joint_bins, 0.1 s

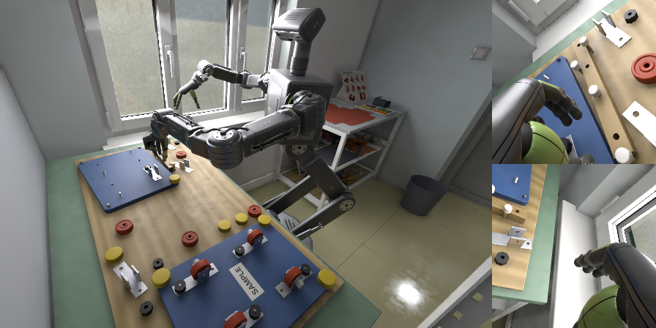R joints 52 72 -41 113 68 -73 26, 480 -338 175, -1 0 -100, 99 16 -1, 96, tips 15 -12 123, 21 106 124, 4 106 125, -13 107 122, -28 104 102. L joints 77 29 -82 83 79 -53 -1, 562 40 87, 1 0 -100, -58 81 0, 42, tips 15 -18 124, 23 -75 125, 6 -76 125, -10 -40 66, -22 -39 59. Torso joints 341. Base. Camera 364 882 565, -16 -84 -52, -99 14 8

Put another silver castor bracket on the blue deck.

128 128 128 128 128 128 128 255 128 128 128 128 128 128 128 128 128 128 128 128 128 128 128 126 128 131 125 139 125 107 112 128 128 128 128 128 128 128 128 128 128 128 128 128 128 128 128 128 128 128
